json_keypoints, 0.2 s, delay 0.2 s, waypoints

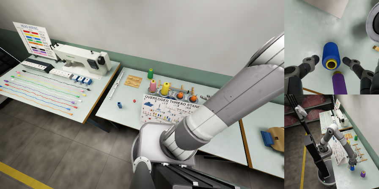R 335 -368 844, 3 1 -100, 98 21 3, 63, tips 0 -46 176, 30 125 157, 0 41 178, -30 124 157. Base. Camera 8 162 1567, 51 4 -86, 9 -100 0
{"arm": {"points": [331.7, -369.2, 963.7, 294.2, -377.0, 842.6, 375.5, -359.3, 845.0], "thumb": [0.0, -46.1, 176.1], "index": [30.3, 124.6, 157.1], "middle": [0.0, 40.5, 178.2], "ring": [-30.3, 124.4, 157.0]}, "base": [0.0, 0.0, 0.000]}

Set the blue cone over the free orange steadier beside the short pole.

{"arm": {"points": [331.2, -368.9, 960.8, 309.0, -373.7, 840.0, 360.2, -362.4, 841.6], "thumb": [0.0, -35.1, 175.7], "index": [30.3, 124.2, 157.4], "middle": [0.0, 28.8, 177.4], "ring": [-30.3, 124.1, 157.6]}, "base": [0.1, 0.0, 0.000]}
